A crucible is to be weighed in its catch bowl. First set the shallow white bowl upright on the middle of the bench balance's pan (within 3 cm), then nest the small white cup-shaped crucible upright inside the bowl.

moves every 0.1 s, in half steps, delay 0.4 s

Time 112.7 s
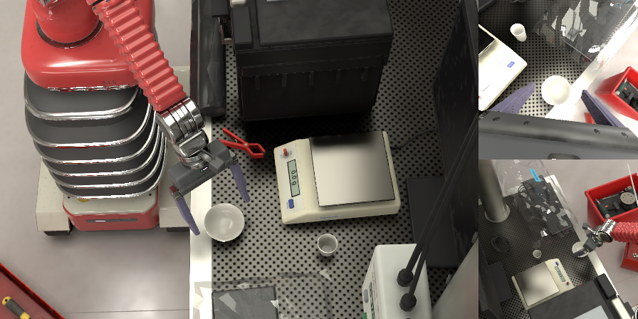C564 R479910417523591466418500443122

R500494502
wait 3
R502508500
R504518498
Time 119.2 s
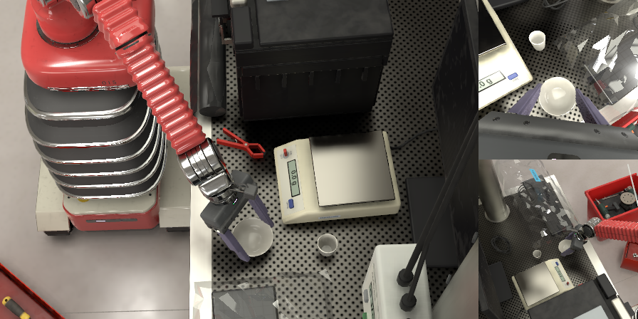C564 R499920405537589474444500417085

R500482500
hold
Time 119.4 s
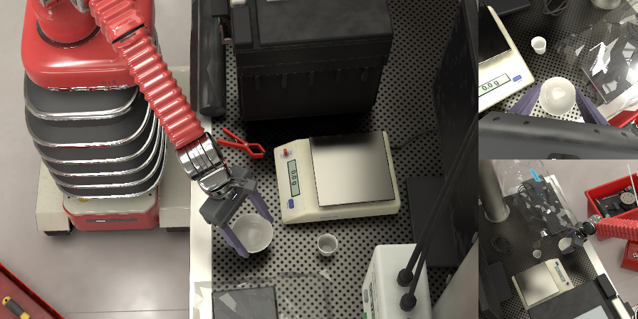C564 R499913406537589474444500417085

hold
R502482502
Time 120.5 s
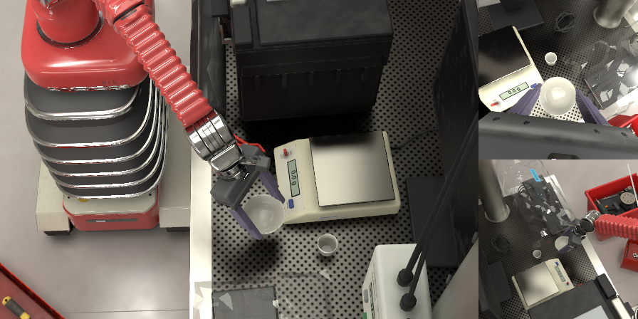C564 R508899412539589477450499413085

R598492570502474498500
R596498570500476498500
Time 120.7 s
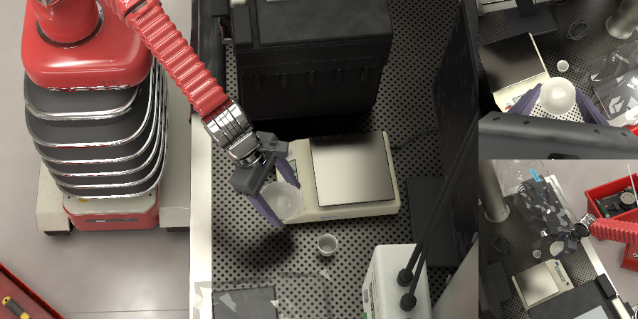C564 R518896418540589480457499410085

R590506565500480498500
R581516558500486500500
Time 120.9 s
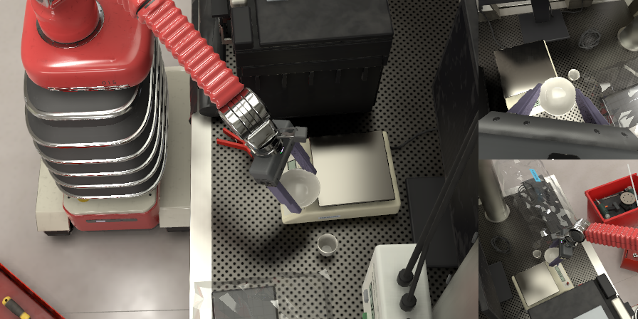C564 R527895425542589483465499406085

R559528540500492498500
R539534526
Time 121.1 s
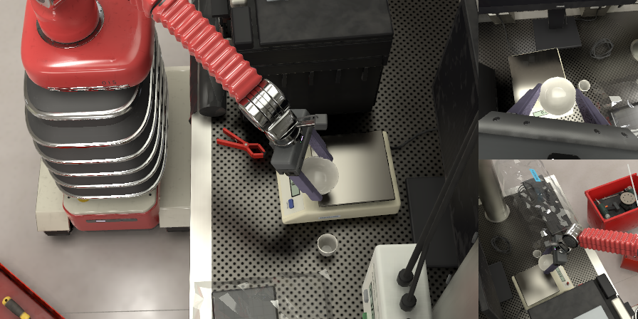C564 R537894432543589488474500404085

R517530512
R507522505
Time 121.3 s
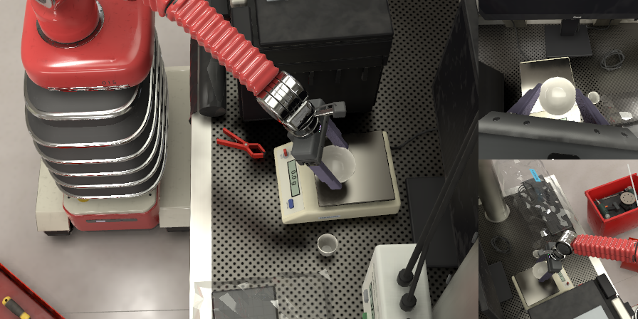C564 R547895439544589491481500402085

R500508500500500500500
hold
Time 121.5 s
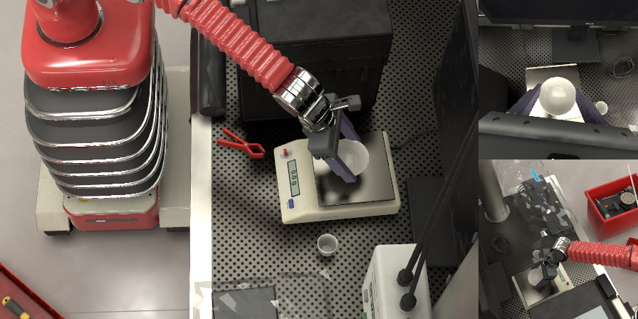C564 R554898443544589493484500401085

hold
R498498500500500500521
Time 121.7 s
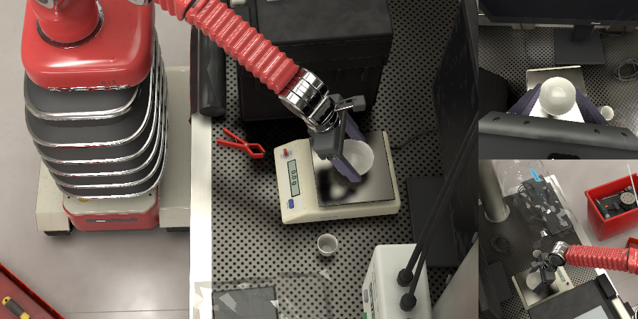C564 R556901445545589493484500401085

hold
hold
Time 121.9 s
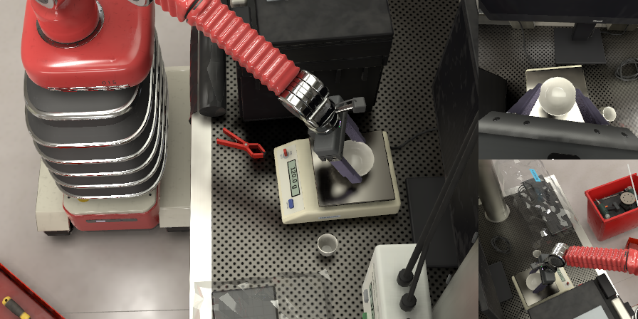C564 R556903445545589493484500401085

hold
hold
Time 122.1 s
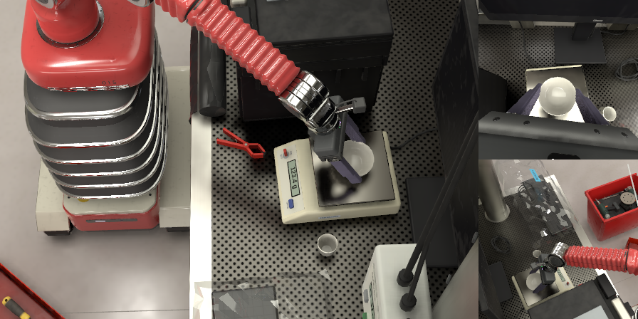C564 R556903445545589493484500401085

hold
hold
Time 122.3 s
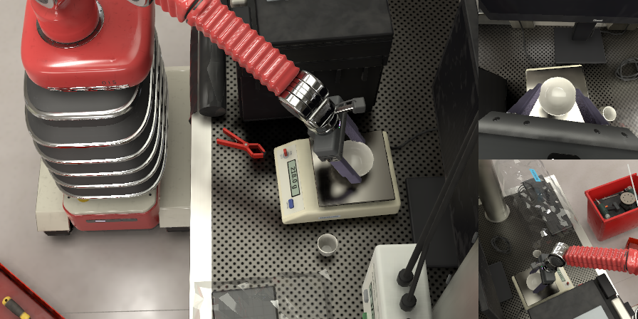C564 R556903445545589493484500401085

hold
R500492500
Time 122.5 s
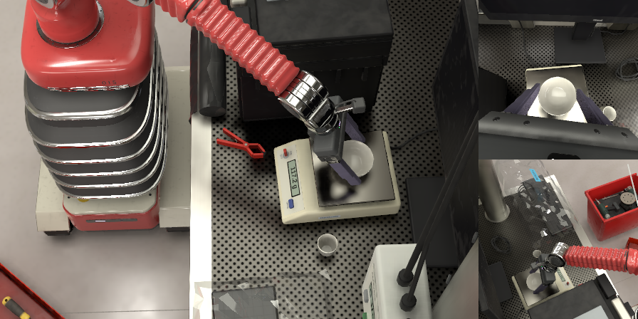C564 R556903445545589493484500401098

R500482502
R500466502
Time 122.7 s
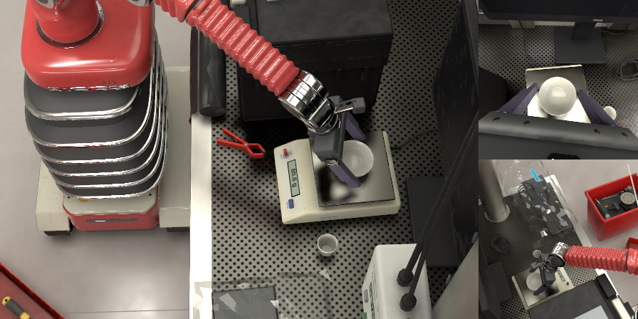C564 R556903445545589493484500401106

R500452502
R500450500
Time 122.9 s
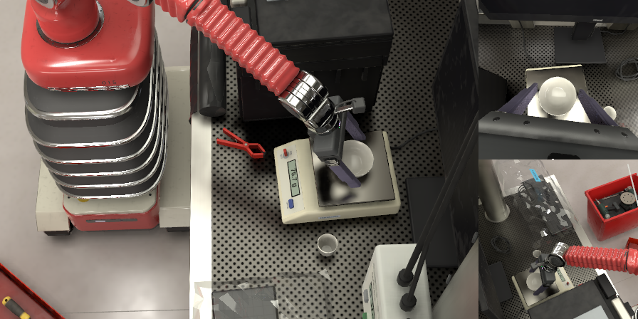C564 R556903445545589493484500401106

R500460500
R500474500
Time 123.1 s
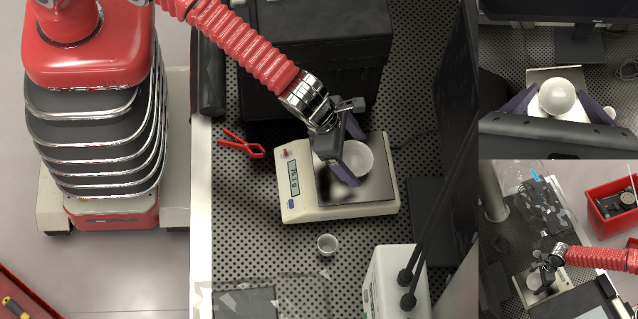C564 R556901445545589493484500401106

R500486500
hold
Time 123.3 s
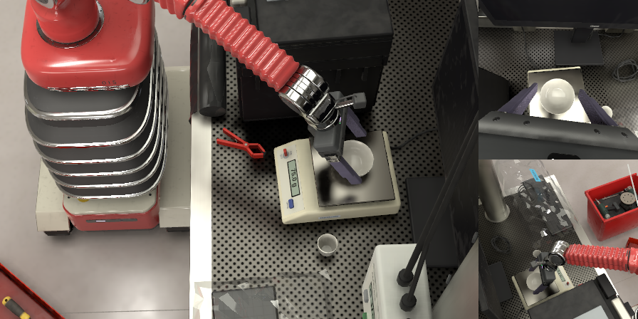C564 R556897445545589493484500401106

hold
R495498490500500500460
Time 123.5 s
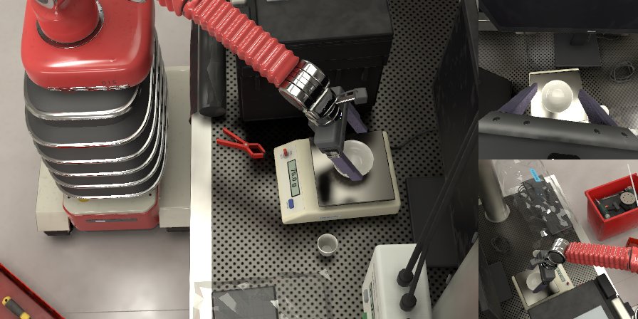C564 R556893445545589493484500401106

R487496475500500500460
R479494454500502496460
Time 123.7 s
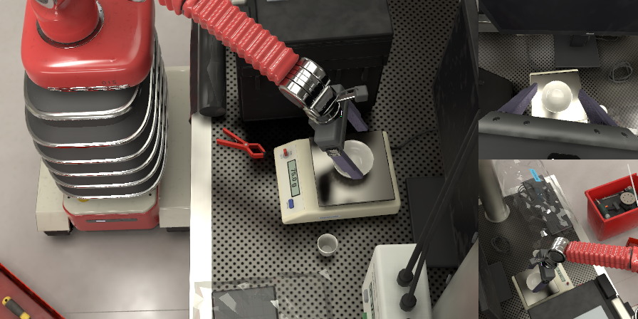C564 R556891445545589493484500401106

R471494437499504492463
R463496420497506488500
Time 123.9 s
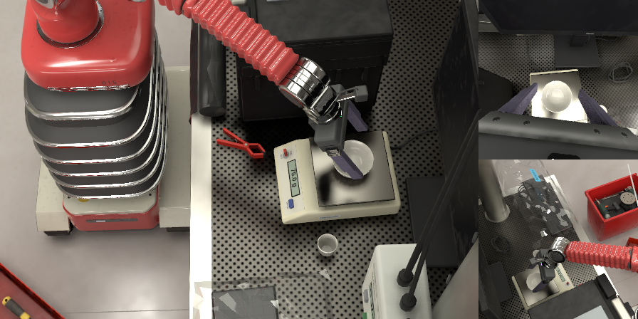C564 R556891445545589493484500401106

R458496410496506486500
R457500406496506486500
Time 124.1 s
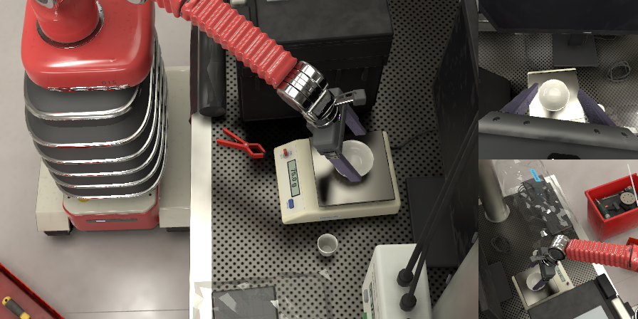C564 R554891442545589493484500401097

R458506408496506486500
R463514418497506488500
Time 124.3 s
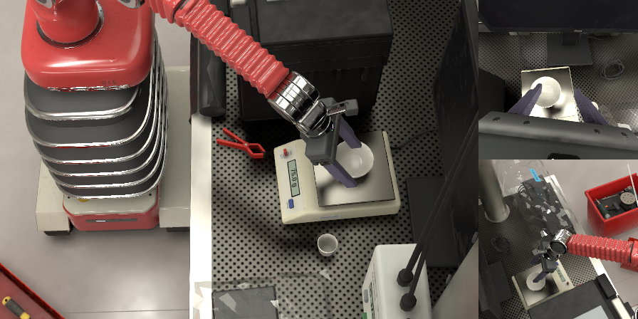C564 R551891435548587492483500402079

R466518427499506488500
R474524443499506490500
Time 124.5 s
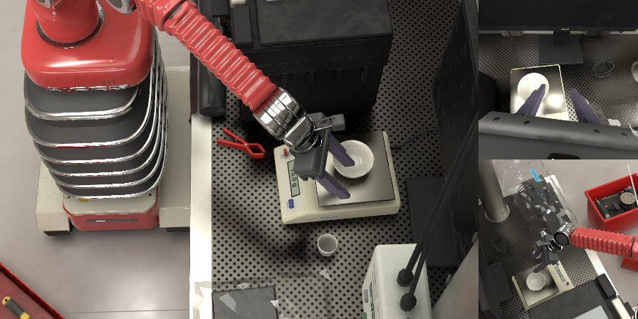C564 R547891425552585490481500402065

R479530452497504492500
R487538469497502494500
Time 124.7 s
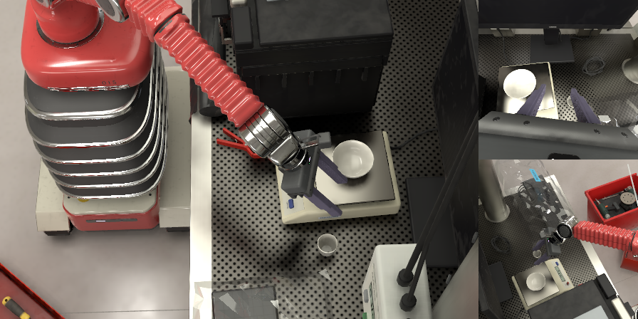C564 R542892416556582488479500402065

R490542479
R495538490
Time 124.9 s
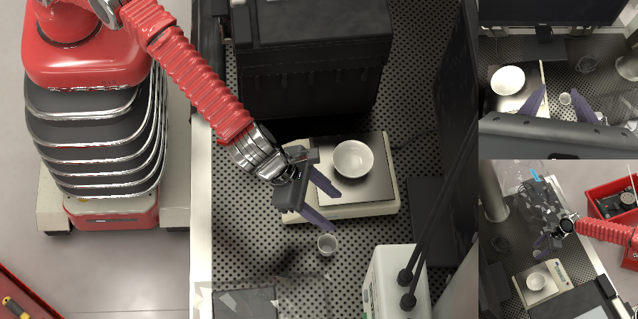C564 R539894409559580486477500403065

R498528496
R500516500
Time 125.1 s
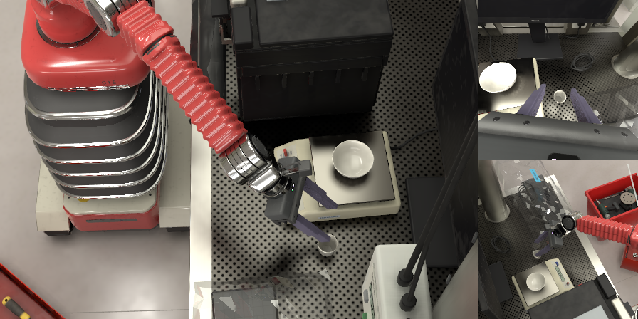C564 R537898405560578485476500403065

R500508502
hold
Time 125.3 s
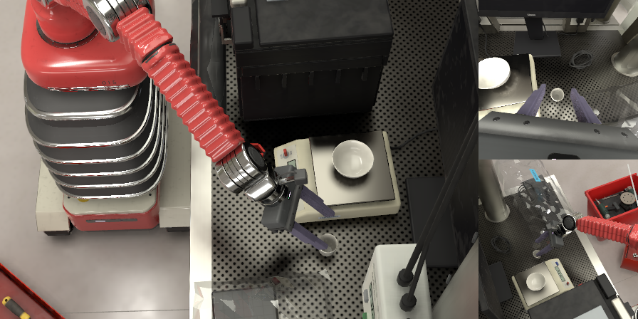C564 R536902403561578485476500403065

hold
hold
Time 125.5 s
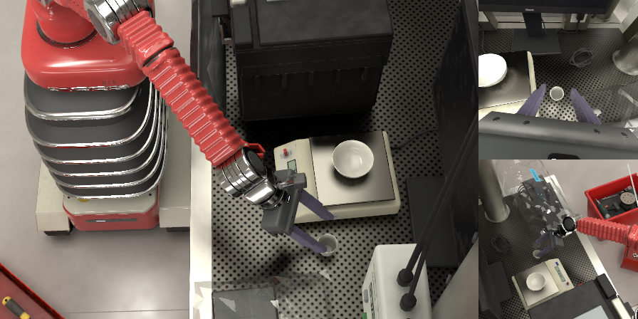C564 R536905403561578485475500403065

R502506500
R506518499
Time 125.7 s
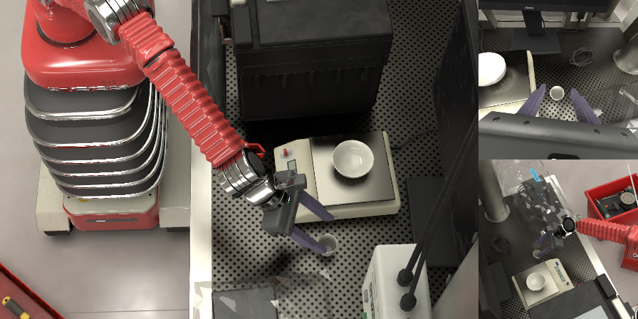C564 R536906403561578485475500403065

R512534497
R516542496500502500500
R514542496
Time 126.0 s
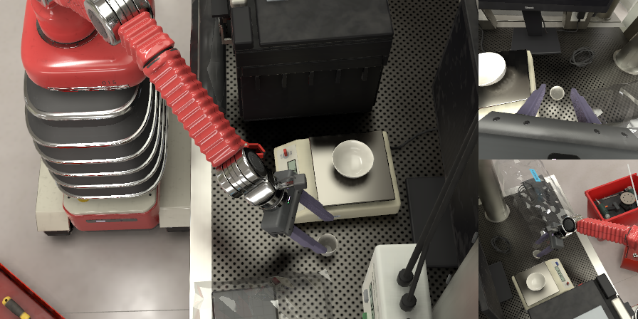C564 R536906403561578485475500403065

R512534499
R508524499
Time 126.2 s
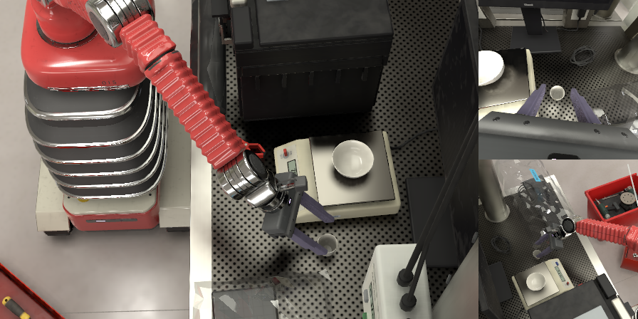C564 R537909403561578485475500403065

R508518499
R504510500
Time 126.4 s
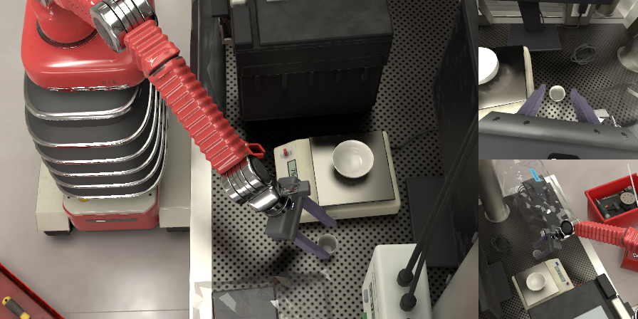C564 R538914402560578484475500403065

hold
hold
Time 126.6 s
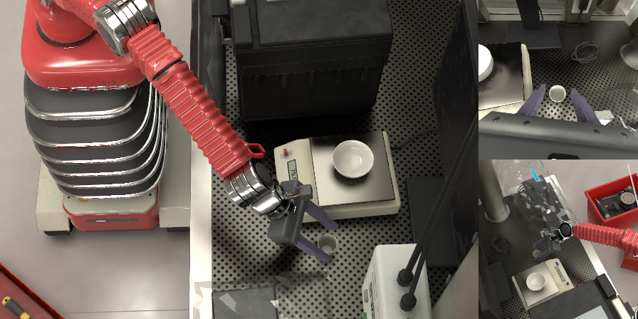C564 R539917402561578484475500403065

R500498500
hold
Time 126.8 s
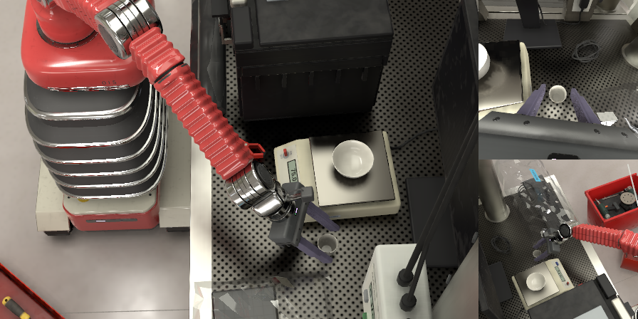C564 R540919402561578484475500403065

hold
hold
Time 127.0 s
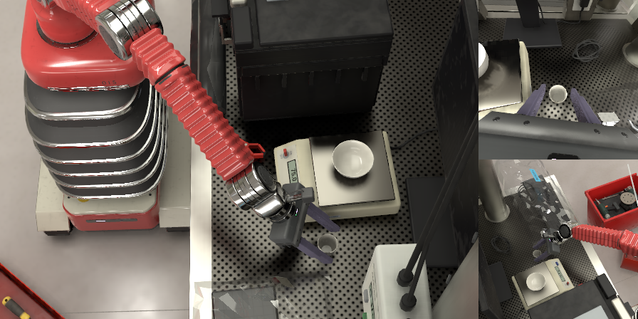C564 R540919402561578484475500403065

R500496500500500500465
hold
hold
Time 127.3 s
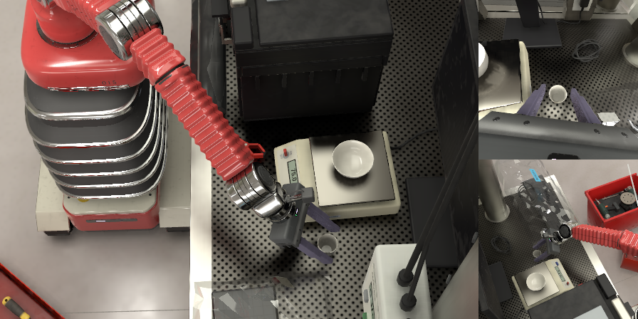C564 R540919402561578484475500403065

hold
hold
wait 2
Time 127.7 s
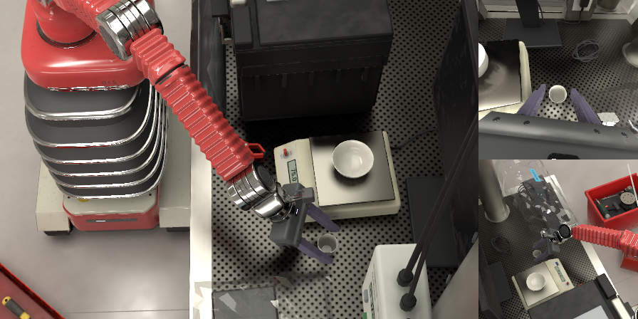C564 R540919402561578484475500403065

hold
R500490502
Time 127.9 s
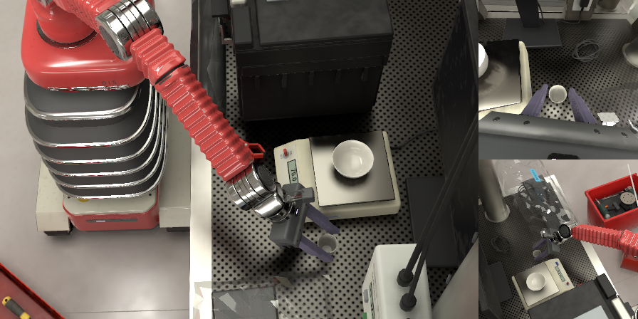C564 R540919402561578484475500403051

R500476502
R500456502
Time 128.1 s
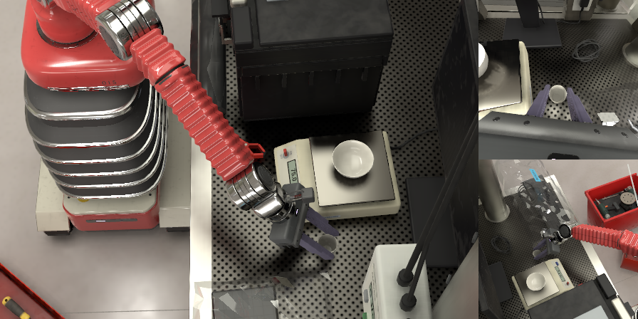C564 R540919402561578484475500403043

R498438500
R498432502
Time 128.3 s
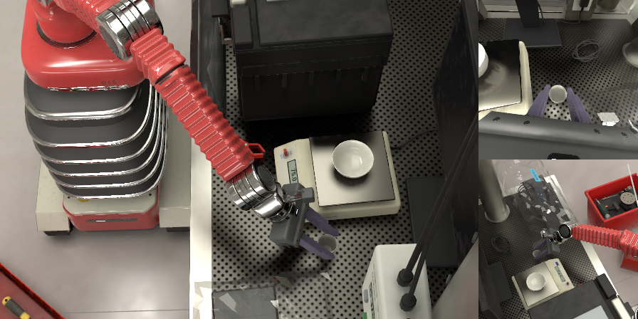C564 R540919402561578484475500403043

R500442500
R500466502
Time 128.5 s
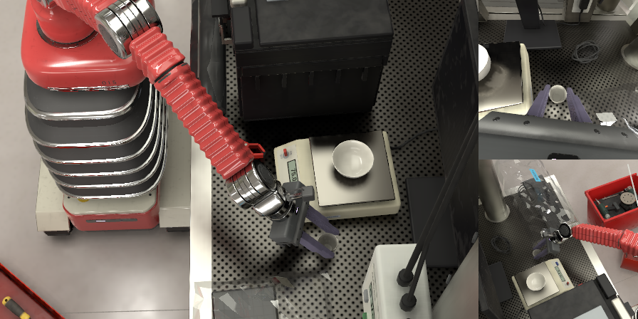C564 R540916402561578484475500403043

hold
R500494500
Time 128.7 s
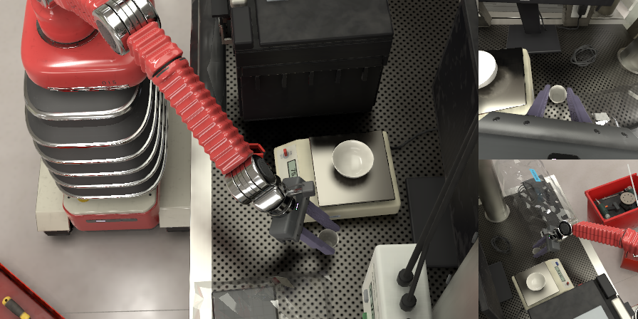C564 R540910402561578484475500403043

R500498500
hold
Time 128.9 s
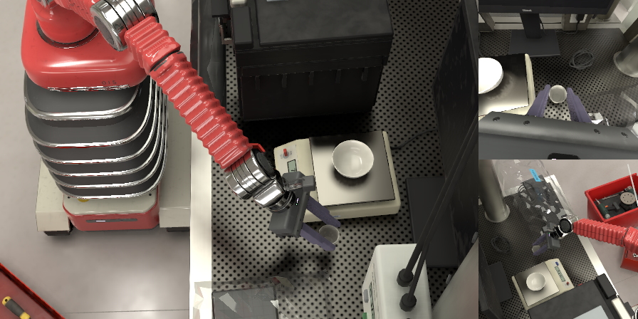C564 R540905402561578484474500403043

R500494502
R500484502
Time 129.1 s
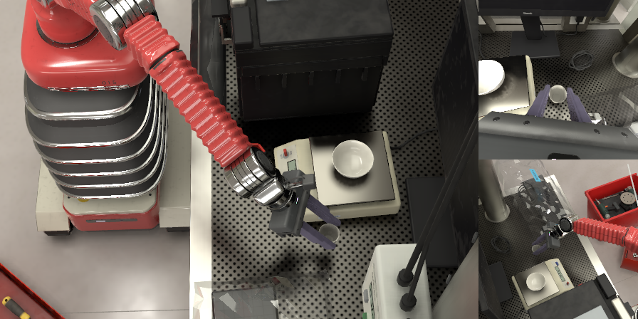C564 R540904402561578484475500403043

R501468506
R506452521
R513444541
